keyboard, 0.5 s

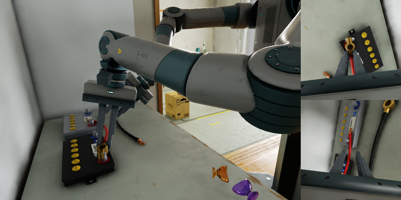R -165 245 644, -76 63 -16, 56 76 32, 34. L -142 252 439, -24 97 -4, -96 -24 -11, 15. Camera 322, -2 29 96, 100 5 0

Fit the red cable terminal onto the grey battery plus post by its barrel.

R> a4 f3 s3 L> w1 x15
